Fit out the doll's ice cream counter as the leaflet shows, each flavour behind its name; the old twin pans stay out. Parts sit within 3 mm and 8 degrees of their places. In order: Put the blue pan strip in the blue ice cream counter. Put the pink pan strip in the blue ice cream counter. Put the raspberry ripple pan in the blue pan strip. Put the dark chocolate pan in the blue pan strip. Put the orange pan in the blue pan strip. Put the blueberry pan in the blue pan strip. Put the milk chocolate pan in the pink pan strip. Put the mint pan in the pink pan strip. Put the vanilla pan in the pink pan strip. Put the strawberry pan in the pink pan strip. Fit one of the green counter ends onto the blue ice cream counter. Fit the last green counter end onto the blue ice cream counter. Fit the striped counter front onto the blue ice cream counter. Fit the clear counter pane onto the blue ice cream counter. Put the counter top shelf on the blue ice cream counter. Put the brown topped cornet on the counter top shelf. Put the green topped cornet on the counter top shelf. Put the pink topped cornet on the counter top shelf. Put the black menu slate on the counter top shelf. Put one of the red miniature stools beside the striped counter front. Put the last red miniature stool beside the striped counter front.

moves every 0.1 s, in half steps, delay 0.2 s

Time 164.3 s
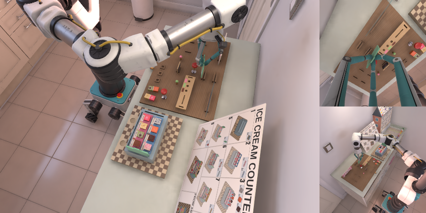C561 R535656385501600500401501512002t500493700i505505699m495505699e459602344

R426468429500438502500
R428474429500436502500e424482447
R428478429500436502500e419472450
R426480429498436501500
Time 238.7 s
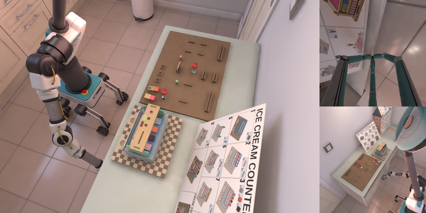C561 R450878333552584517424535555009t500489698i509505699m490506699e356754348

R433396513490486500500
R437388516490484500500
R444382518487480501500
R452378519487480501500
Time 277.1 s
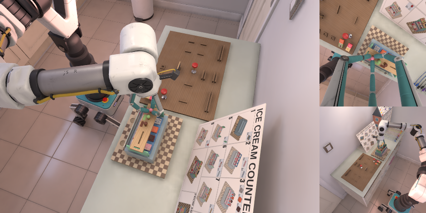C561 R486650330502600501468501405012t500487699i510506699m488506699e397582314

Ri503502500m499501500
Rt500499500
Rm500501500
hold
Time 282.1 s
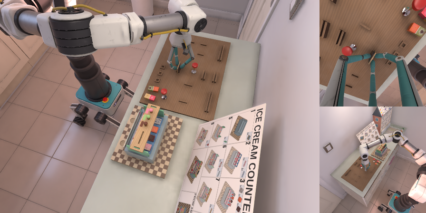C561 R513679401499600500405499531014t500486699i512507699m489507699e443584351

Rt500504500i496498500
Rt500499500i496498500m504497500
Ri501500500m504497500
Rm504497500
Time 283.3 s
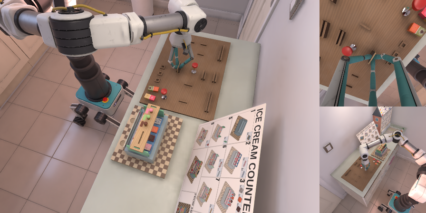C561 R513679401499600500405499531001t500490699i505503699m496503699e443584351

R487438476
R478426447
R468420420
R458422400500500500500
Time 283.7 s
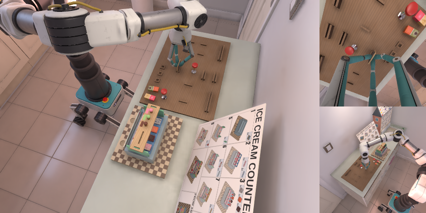C561 R512672399499600500405499531001t500490699i505503699m496503699e441580349

R454426390e422468432
R452432384500500500500
R452436382
R451438379498500500500
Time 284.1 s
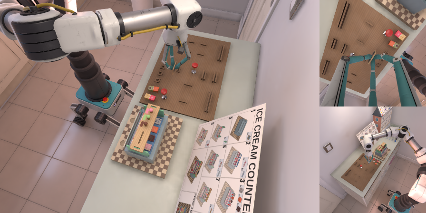C561 R505658380500600500405500531001t500490699i505503699m496503699e426573335

R451442379
R451444379498500500500
R451446379e422496457
R449448377498500500500e423496461
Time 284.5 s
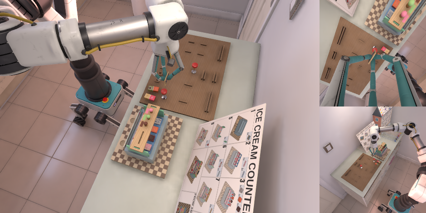C561 R498648361501600500405501531001t500490699i505503699m496503699e414571327

R449452377e426498466
R448458374
R448466372498502500500
R450482375
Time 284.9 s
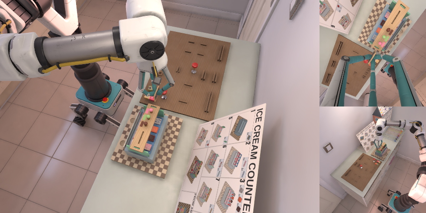C561 R489639339502600500405502531001t500490699i505503699m496503699e400570320

R452500384
R462528409498500500500
R474548436
R486552466
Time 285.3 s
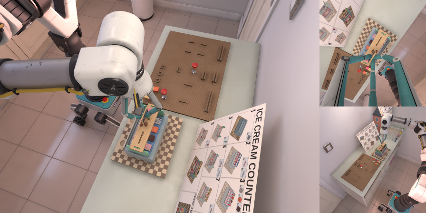C561 R480636317502600500405502532001t500490699i505503699m496503699e390573315

R493540488
R498522500
R499508504
hold
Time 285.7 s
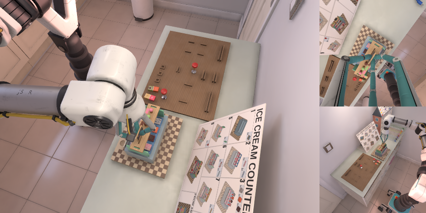C561 R477644308502600499405503532001t500490699i505503699m496503699e386578312

hold
Rm507496497
hold
hold
Rm507495497
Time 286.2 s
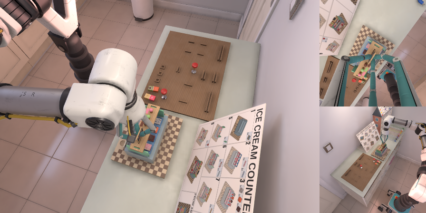C561 R477646308502600499405503532001t500490699i505503699m496503699e386579312

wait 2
R500498502498500501500
R501500502497500503500
R501502502e511494505
R501504502
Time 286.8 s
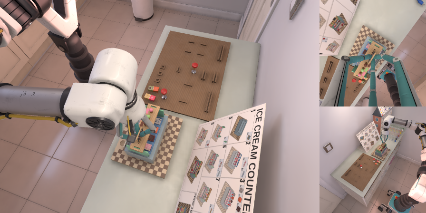C561 R477646307502600498405502532001t500490699i505503699m496503699e386578312

R499504504
R497506503
R497508503
R500508502
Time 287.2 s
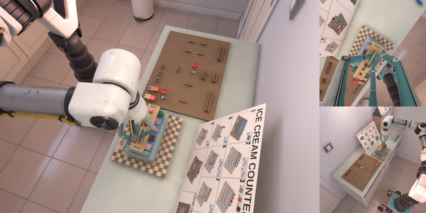C561 R477647308501600498405502532001t500490699i505503699m496503699e387578313

hold
hold
hold
hold
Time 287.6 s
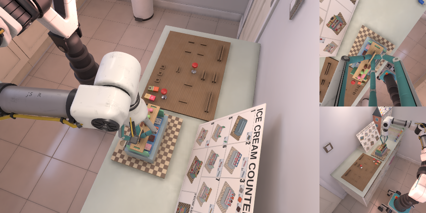C561 R477649307501600498405502532001t500490699i505503699m496503699e387578313

hold
Rt500505499i494496498m505496498
Rt500502499i498499499m502499499
Rt500499500i501500500m499500500
Rt500499500i501501500m499501500
Rt500498500i502501500m498501500
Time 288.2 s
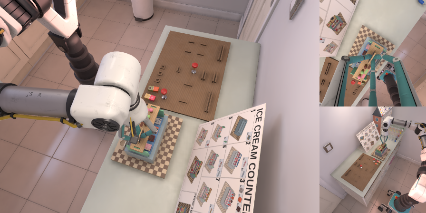C561 R477649307501600498405502532003t500490699i506504699m496504699e387578313

Rt500498500i502501500m498501500
Rt500497500i503501500m497501500
Ri504502500m495503500
Rt500499500m495502500
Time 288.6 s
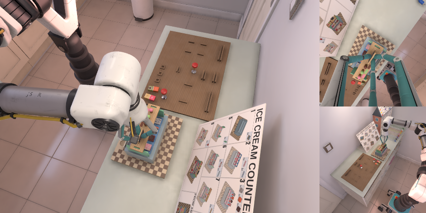C561 R477649307501600498405502532008t500487699i508505699m493505699e387578313

Ri503501500
hold
hold
hold
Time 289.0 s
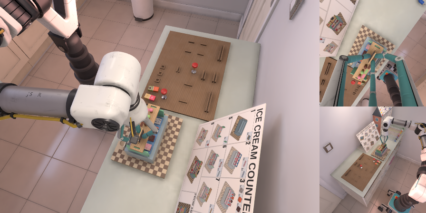C561 R477649307501600498405502532015t500486699i512507699m488507699e387578313

R497486503t500494500i505503500m494503500
R499472506500502500500t500488500i510506500m489506500
R503456515500508500500
R509450531500516500500
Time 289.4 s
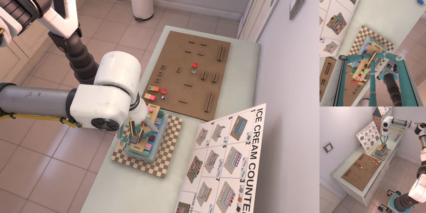C561 R477648307501600498405501532022t500482699i515508699m485509699e387578313

R518458556500524500500
R525472578500530500500i501501500
R531490596502538500500
R533506602502546500500e542482520
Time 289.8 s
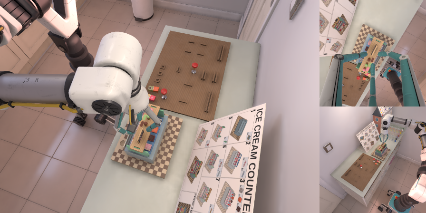C561 R479640313501600498409502541040t500474699i522513699m477513699e389575314

R535518605502550500500e544488521
R533524602502552500500e544490521
R532530600502552499500
R533534596502554499500
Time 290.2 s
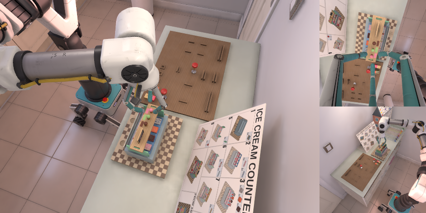C561 R486642333500600498426501568040t500474699i523513699m477513699e398571319

R531538596502554499500
R531544596502552500500
R530554591502550500500
R527564587502548500500
